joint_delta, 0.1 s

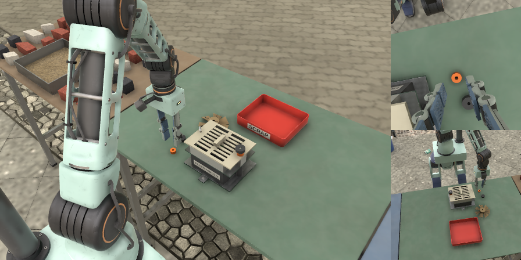R joints -19 25 10 115 -7 41 29, 411 200 72, 0 0 -100, -7 100 0, 35. Torso joints 328. Base. Camera -88 -404 812, 52 52 -68, 67 -74 -6

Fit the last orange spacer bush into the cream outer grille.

R531524540506461474339500 B500500500
